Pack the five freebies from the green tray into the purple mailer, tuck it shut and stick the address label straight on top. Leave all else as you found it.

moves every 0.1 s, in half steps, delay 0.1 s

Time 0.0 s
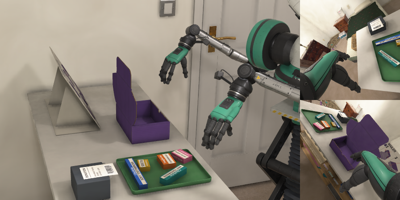C522 R535677755501600500425501434096t515488623i521606624m504606625r487607622l472604602e625665768 L561672599500600500575500566096t515512623i521394624m504394625r487393622l472396602e649634566

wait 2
Ri501500500r500489501l500498501
Ri502500500m501500500r500458494l502476507
Rm502500500r502436467l506446496
Rm502500500r503447447l507438468
Ri501500500r502475453l504461454
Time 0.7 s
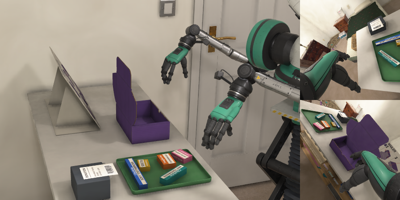C522 R535677755501600500425501434096t515488623i523605624m505606625r488552605l476565606e625665768 L561672599500600500575500566096t515512623i521394624m504394625r487393622l472396602e649634566

Rr501496475l501488464
Rl501500483
Rr500501497l501500495
Rl501500496
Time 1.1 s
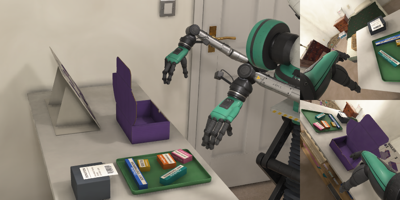C522 R535677755501600500425501434096t515488623i524605624m506606625r490539568l478539562e625665768 L561672599500600500575500566096t515512623i521394624m504394625r487393622l472396602e649634566

Rl500500498 Li501500500r500511501l500502501
Li502500500m501500500r500542494l502524507
Lm502500500r502564467l506554496
Li502500500r503553448l507562468
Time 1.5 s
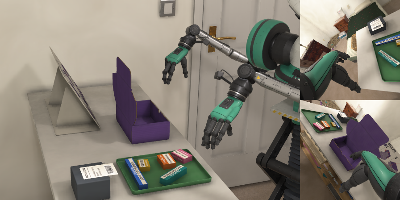C522 R535677755501600500425501434096t515488623i524605624m506606625r490541566l479539560e625665768 L561672599500600500575500566096t515512623i522395624m504394625r487420621l473409608e649634566

Lr502525453l504539454
Lr501504475l501512464
Ll501500483
Lr500500497l501500495
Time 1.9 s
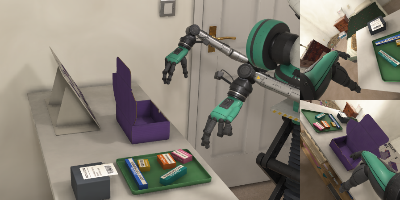C522 R535677755501600500425501434096t515488623i524605624m506606625r490541566l478539560e625665768 L561672599500600500575500566096t515512623i524395624m506394625r490460568l478461564e649634566

R498500497 Ll501500496
R491502480497500499500 Ll500500498
R480504449492500498500
R468506415485500494500
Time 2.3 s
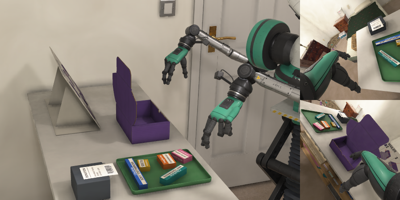C522 R534677753501600499425500434096t515488623i524605624m506606625r490541566l478539560e624666768 L561672599500600500575500566096t515512623i524395624m506394625r490460566l479461560e649634566

R460506380482498492500
R460500351478498489500e430518486
R466494326475498489500e422520480
R479486312474498487500e418514477
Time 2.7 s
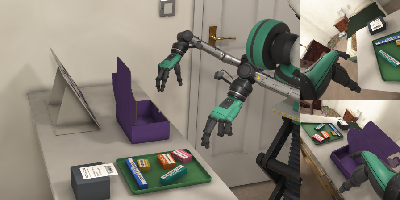C522 R526678727507599486426496433096t515488623i524605624m506606625r490541566l478539560e610668766 L561672599500600500575500566096t515512623i524395624m506394625r490460566l478461560e649634566

R496480305475498484500e417506478
R512476310477498483500e417500475
R528476321480498481500e422494475
R541476341483498482500
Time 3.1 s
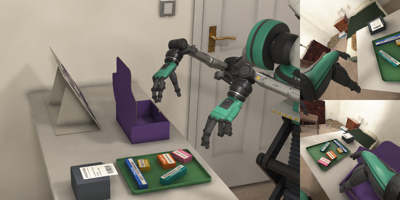C522 R525675688519594471426494433096t515488623i524605624m506606625r490541566l478539560e593668762 L561672599500600500575500566096t515512623i524395624m506394625r490460566l478461560e649634566

R550480364486500483500
R551486391488500484500
R545490417492500486500
R536494441496500489500
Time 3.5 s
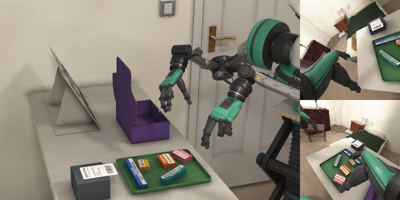C522 R534671662530589464426498433096t515488623i524605624m506606625r490541566l478539560e582665758 L561672598500600500575500566096t515512623i524395624m506394625r490460566l478461560e649634566

R523496464496502493500
R514496483
R504498495499500498500
hold
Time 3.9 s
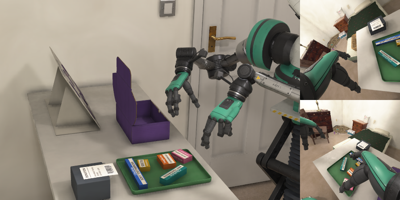C522 R538671655533587463425500433096t515488623i524605624m506606625r490541566l478539560e579664757 L560672599500600500575500566096t515512623i524395624m506394625r490460566l478461560e649634566

hold
hold
L501500497
L504504486504500500500
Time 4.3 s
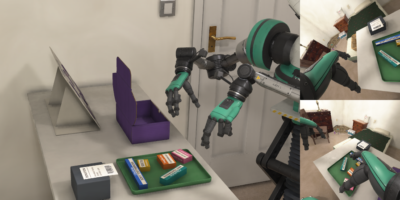C522 R538671655534587463426500433096t515488623i524605624m506606625r490541566l478539560e579664757 L561672598500600500575500566096t515512623i524395624m506394625r490460566l478461560e649634566

L509512467509500500500e527518487
L516522443512502500500e547532478
Re500496504 L526530416515500503500e568540473
L539538393518500504500e587544472
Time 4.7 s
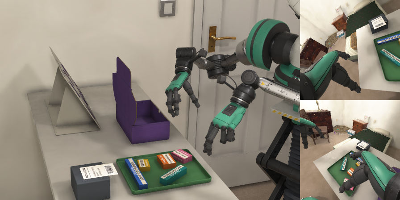C522 R538671655534587463426500433096t515488623i524605624m506606625r490541566l478539560e579664757 L563676588500600508575495566096t515512623i524395624m506394625r490460566l478461560e658639562

R502498499 L555542373516500505500e604544473
L574550358510498506500e619542479
L592548345504496507500e630532486
L608544341498496508500e633520496
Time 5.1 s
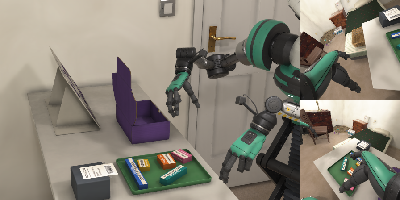C522 R538671655534587463426500433096t515488623i524605624m506606625r490541566l478539560e579663757 L576685561497599516575492566096t515512623i524395624m506394625r490460566l478461560e680647557

L620536345491496508500e631508504
L626526358484496504500e622494509
L624514373480498502500e608482513
L611504392480500497500e590476513
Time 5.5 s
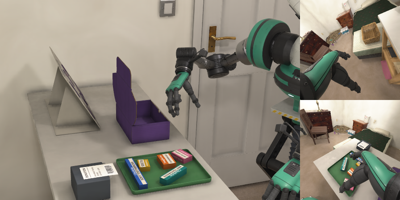C522 R538671655534587463426500433096t515488623i524605624m506606625r490541566l478539560e579663757 L600691531493600507574501568096t515512623i524395624m506394625r490460566l478461560e705647558

L594494415482500496500e570474514
L570492437485500497500e550478511
L545492461489500497500e533486509
L521496484495500498500
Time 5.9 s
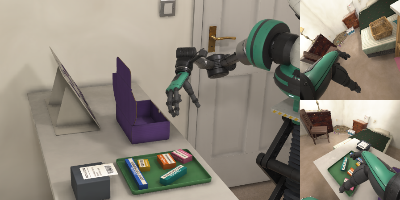C522 R538671655534587463426500433096t515488623i524605624m506606625r490541566l478539560e579663757 L615690516494600496574507567096t515512623i524395624m506394625r490460566l478461560e717642560

hold
hold
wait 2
L500500500
B500495497
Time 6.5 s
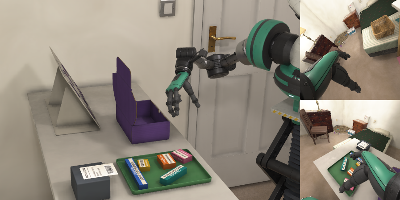C522 R538671655534587463426500433096t515488623i524605624m506606625r490541566l478539560e579663757 L615690515495600496574507567096t515512623i524395624m506394625r490460566l478461560e717642561

B499489493
B498481489
B497474485
B497466480
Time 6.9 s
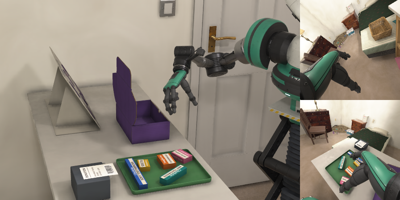C522 R534671664532587462424500435096t515488623i524605624m506606625r490541566l478539560e577663765 L607690522494600496576507565096t515512623i524395624m506394625r490460566l478461560e710642565

B496461476
B496456473
B495451471
B495446468
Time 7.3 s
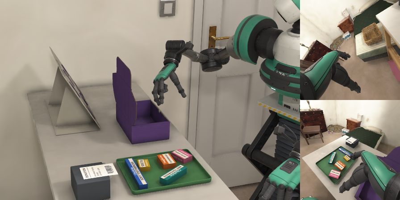C522 R523671687530587460419500441096t515488623i524605624m506606625r490541566l478539560e574663785 L586690540494600496580507559096t515512623i524395624m506394625r490460566l478461560e692642575

B494442466
B493440464
B493438463
B493438463
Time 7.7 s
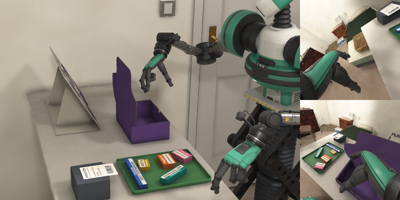C522 R511671721526587457414500449096t515488623i524605624m506606625r490541566l478539560e572663813 L559690569494600497586507551096t515512623i524395624m506394625r490460566l478461560e668642592

B493439463
L500500500 B493440464
B494442465
B494445468
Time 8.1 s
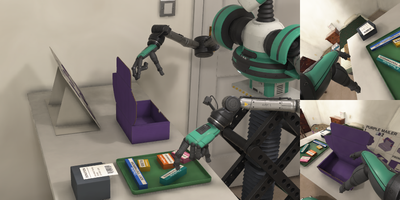C522 R503671756521587455409500458096t515488623i524605624m506606625r490541566l478539560e572663841 L535690599494600497591507542096t515512623i524395624m506394625r490460566l478461560e646642612

B495450470
B496455473
B496460476
B496466480
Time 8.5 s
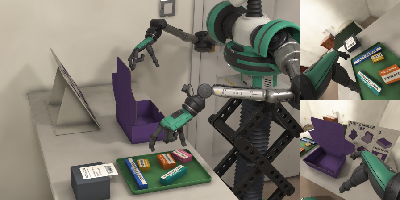C522 R499671783518587453406500466096t515488623i524605624m506606625r490541566l478539560e575663863 L519690625494600498594507535096t515512623i524395624m506394625r490460566l478461560e630642629

B497473484
B499480488
B499487492
hold
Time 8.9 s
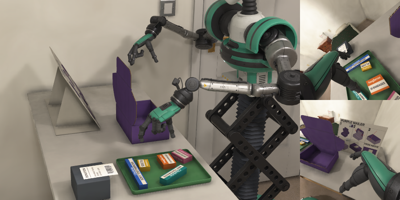C522 R498671797516586452405500469096t515488623i524605624m506606625r490541566l478539560e577663873 L512689638493600498595507531096t515512623i524395624m506394625r490460566l478461560e623642637

hold
hold
hold
hold
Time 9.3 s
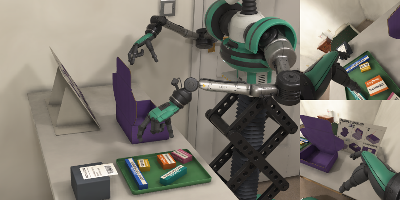C522 R499671796516587453405500469096t515488623i524605624m506606625r490541566l478539560e577663873 L512690637493600498595507531096t515512623i524395624m506394625r490460566l478461560e623642637

R498500501i500498501 L498500501i500502501
R491498492t500506501i500491501m500494500 L490510494t500494501i500509501m500506500
R483496482497500499500t500511501i500486501m500488500 L481522487t500489501i500514501m500512500
R477496479t500511501i500488500m500488500 L477530483t500489501i500512500m500512500
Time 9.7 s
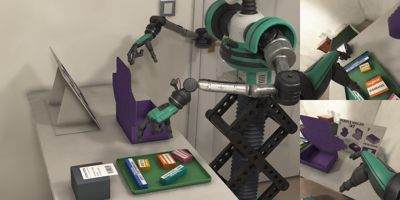C522 R497671795516586452405500469090t515493624i524596626m506601625r490541566l478539560e575662873 L510692636493600498595507531090t515507624i524404626m506399625r490460566l478461560e621644638

R476496477495500498500t500512500i500490499m500488500 L475528484499500503500t500488500i500510499m500512500
R477496479t500513500i500489500m500488500 L475526484t500487500i500511500m500512500
R478496478496500500500t500513500i500488500m500488500 L478528485t500487500i500512500m500512500
R477496479496500500500t500513500i500487500m500488500 L478528485t500489500i500506500m500511500
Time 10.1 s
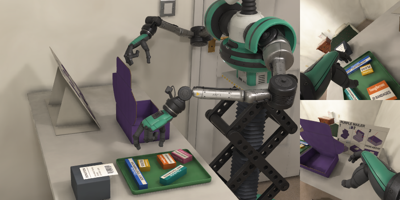C522 R492670790517585450405500469060t515509624i524582625m506585625r490541566l478539560e568660873 L505698633492600498595508531060t515491624i524418625m506415625r490460566l478461560e617648639

R477496479t500511500i500490500m500488500 L478528485498500501500t500496500i500504500m500505500
R477496479497500499500t500509500i500495500m500495500 L477528483t500497500m500504500
R478496478497500499500t500502500i500497500m500495500 L476528486499500503500t500498500i500503500
R477496476495500498500t500502500i500499500m500497500 L478528485t501488499i499507500m500506499r500499498l500500498
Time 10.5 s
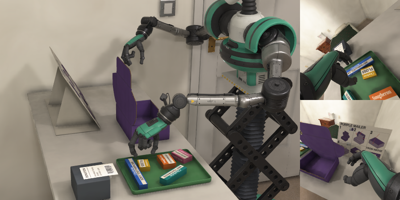C522 R487669786518584448405500469040t515520624i524573625m506576625r490541566l478539560e562658871 L500703630492600498595508531049t515486624i524422625m506421625r490460566l478461560e612651642

R476496477t500502500i500498500 L478528485497498504500t500498500i500501500m500501500r500499500l501500500
R478496478496500500500t501513498i499493499m500493498r500500498l501500498 L477526483t500501500i500498500m500499500
R480496481t500501500i500499500m500499500r500499500l501500500 L478524485r500500501
R489498488497500499500t500499500i500502500 L486516492
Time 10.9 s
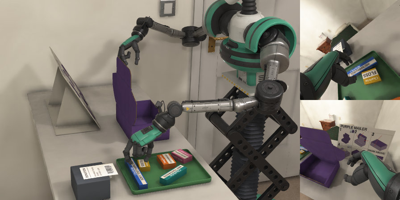C522 R482669782518582446405500468027t516527624i523568625m506569624r490540565l479539559e557660867 L495709627491599497594510531046t515483624i524422625m506422625r490459566l479461559e607654644

R495498496r500500501l500500501
hold
hold
hold
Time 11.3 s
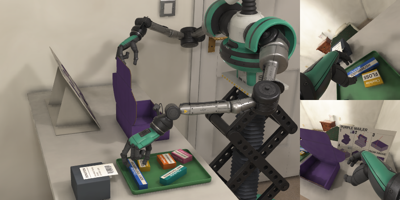C522 R482668781518582445405500468035t515522624i523573625m506572625r490540566l479539560e557660867 L495710627490599497594510531048t515484624i524422625m506422625r490460566l479461560e606655644

Re500508496
Re501526481
Re503542469
R500498500e503546461
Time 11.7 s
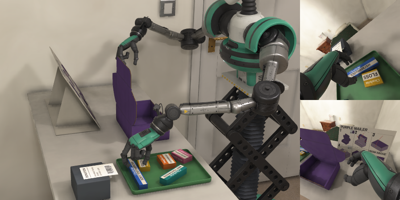C522 R482668781518582445405500468035t515522624i523573625m506572625r490540566l479539560e557664863 L495710627490599497594510531048t515484624i524422625m506422625r490460566l479461560e606655644

Re501534469
hold
hold
hold
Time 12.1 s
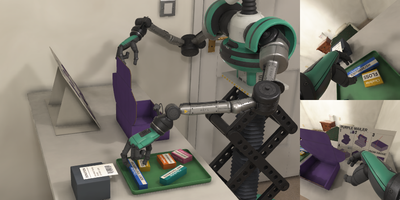C522 R482669781518582445405500469035t515522624i523573625m506572625r490540566l479539560e557669860 L495710627490599497594510531048t515484624i524422625m506422625r490460566l479461560e606655645

L499524498500502500500t500497500i500502500m500502500
L499546498t500491500i500508500m500508500
L500552500t500488500i500512500m500512500
L499534498t500498500i500501500m500501500
L497518499t500493499i500503499m500502499r500500498l500500499
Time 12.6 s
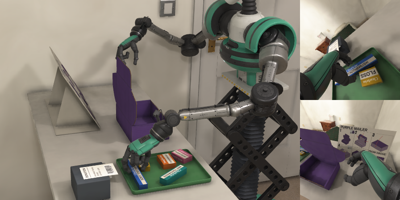C522 R482669781518582445405500469035t515522624i523573625m506572625r490540566l479539560e557669860 L495718627490599497595510530030t515476624i524430625m506430625r490460566l479461560e605658646

Lt500502500i500504500m500503500r500501500l499500500
Lt500496500i500505500m500504500r500500499l500500499
Lt501493498i499505499m500505499r500500498l500499498
Lt501486497i499505499m500505498r500500497
